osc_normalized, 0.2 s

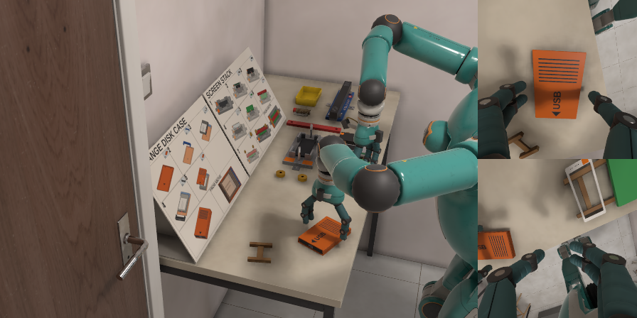R 340 35 119, 0 0 -100, -37 -93 0, 38, tips 0 -28 145, 12 26 146, -12 27 147. L 394 229 41, -1 0 -100, -92 38 1, 96, tips 0 57 146, 12 -55 147, -12 -55 147. Base. Camera 163 1484 1010, 30 -80 -52, -94 -35 0

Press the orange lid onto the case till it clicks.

[0.000, 0.000, 0.000, 0.000, 0.000, 0.000, 0.40, 0.000, 0.000, 0.000, 0.000, 0.000, 0.000, 0.000, 0.000, 0.000, 0.000, 0.000, 0.000, 0.000, 0.000, 0.000, -0.35, 0.000, -0.070, 0.000, 0.000, 0.043, 0.000, 0.000, 0.043, 0.000, 0.000, 0.000, 0.000]
